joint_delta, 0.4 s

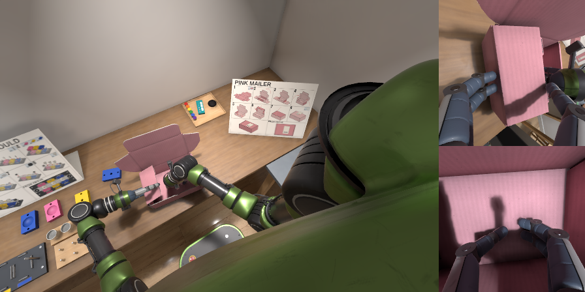R joints -24 -4 92 29 -63 109, 450 -22 20, 18 -8 -98, -11 -99 6, 19, tips 0 -15 144, 12 19 146, -12 22 145. L joints 14 -2 86 76 -104 58, 464 114 94, 24 -63 -74, -32 -77 56, 83, tips 0 67 144, 12 -34 147, -12 -31 147. Torso joints 726. Base. Camera 87 -34 914, 42 -26 -87, -52 -85 0

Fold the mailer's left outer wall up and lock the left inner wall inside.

R501499486506511489504t500495502i500500500m500498501 L500501499502501503484t500490502i500500500m500511497 B500500500
